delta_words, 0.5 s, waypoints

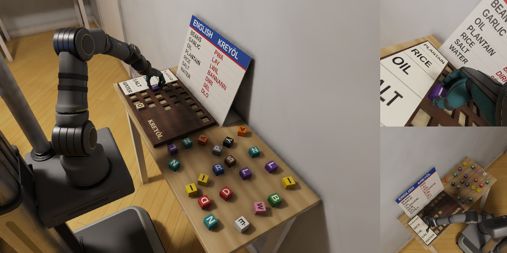R -161 716 1005, -10 99 1, 89 8 45, 26, tips 12 20 105, 17 58 105, 3 59 105. Base. Camera 755, 0 69 72, 100 0 0

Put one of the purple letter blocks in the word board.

R left 2 down 4 tipnear 1 tipright 5 open 2t500499500i500501500m500501500 B500500500
